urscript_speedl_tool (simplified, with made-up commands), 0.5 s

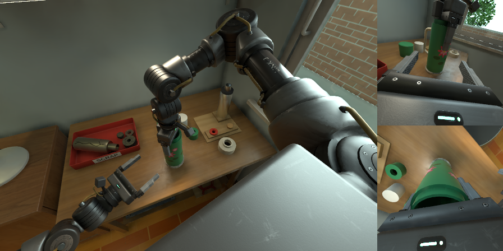R -68 521 348, 0 100 1, -32 1 -95, 82. L -157 530 249, 68 0 73, 73 1 -68, 102. Base. Camera 660, 0 76 65, 100 0 0

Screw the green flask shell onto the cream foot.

right: speedl(in_tool([0.000, 0.000, -0.013, -0.01, 0.00, -0.74]), a=5)
right: rq_move(87)
left: speedl(in_tool([0.000, 0.000, 0.000, 0.00, 0.00, 0.00]), a=5)
left: rq_move(19)
set_base([0.000, 0.000, 0.000])
